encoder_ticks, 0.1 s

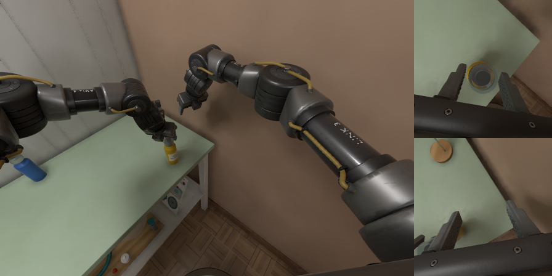R joints 90 -3 -92 42 -62 -8 -72, 749 -4 230, 43 20 -88, 42 -91 0, 70. L joints 93 16 -109 87 -57 -17 -37, 647 96 170, 42 -12 -90, -28 -96 0, 52. Torso joints 885. Base. Camera 129 -9 700, 68 -8 -73, -12 -99 0
3070,2014,1003,2524,1344,1952,1230,70,3108,2230,811,3035,1399,1856,1623,52,885,0,0,2048

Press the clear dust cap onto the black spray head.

3070,2015,1004,2525,1344,1951,1231,70,3113,2230,813,3037,1395,1858,1625,75,885,0,0,2048
